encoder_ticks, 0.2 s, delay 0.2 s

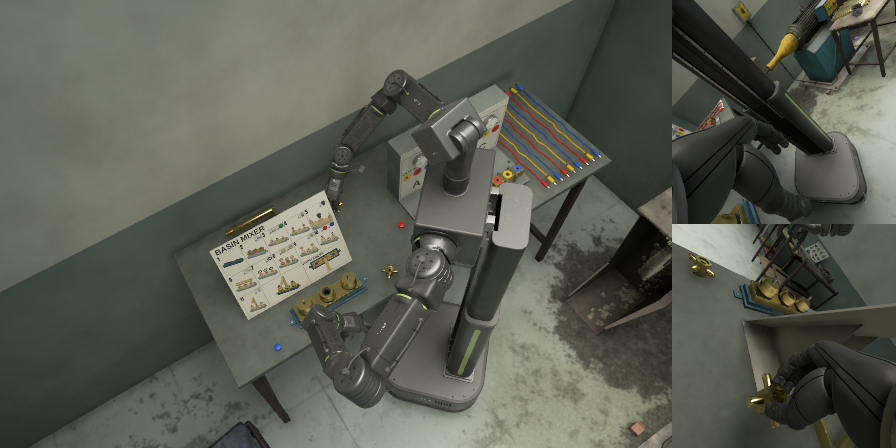R joints 77 53 -118 95 121 -25 -76, 453 -192 110, 10 0 -99, 8 100 1, 18, tips 13 21 105, 20 53 106, 5 52 105, -8 35 47, -18 35 43. L joints 68 72 -108 116 104 -70 -115, 261 279 141, 0 0 -100, 86 51 0, 62, tips 13 -2 105, 20 -77 106, 5 -77 106, -8 -34 55, -18 -33 50. Torso joints 921. Base. Camera 57 791 1692, 20 -49 -85, -96 -26 -8
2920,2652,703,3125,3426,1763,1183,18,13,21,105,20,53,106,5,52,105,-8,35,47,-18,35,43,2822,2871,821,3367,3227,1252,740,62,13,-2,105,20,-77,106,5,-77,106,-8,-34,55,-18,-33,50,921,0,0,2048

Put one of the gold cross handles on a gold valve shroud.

3005,2698,621,3403,2986,1810,1660,4,15,47,95,18,40,101,4,40,100,-8,35,47,-17,34,43,2823,2871,821,3368,3227,1251,740,62,13,-2,105,20,-77,105,5,-77,106,-8,-34,54,-18,-33,50,920,0,0,2048
